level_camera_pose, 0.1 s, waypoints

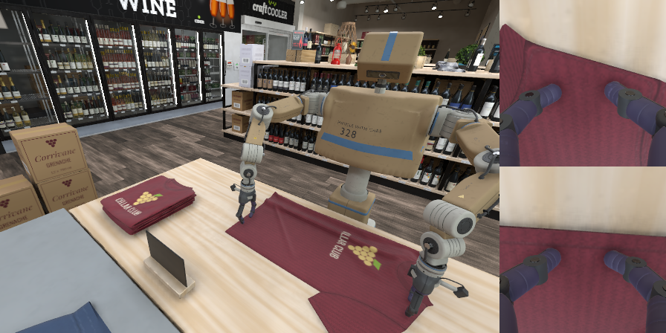R 7 648 824, 0 100 0, 62 0 79, 39, tips 0 -28 146, 0 27 147. L 490 647 440, 0 100 0, -62 0 -78, 38, tips 0 28 146, 0 -27 147. Base. Camera 1469, 1 44 90, 100 -3 0
R502662456500600500562500579039t500500500i500500500 L623662360500600500438500422038t500500500i500500500 B500500500

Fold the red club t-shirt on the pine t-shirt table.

R502663456501600500562500579039i500501500 L623663360500600501438500422039t500501500i500499500
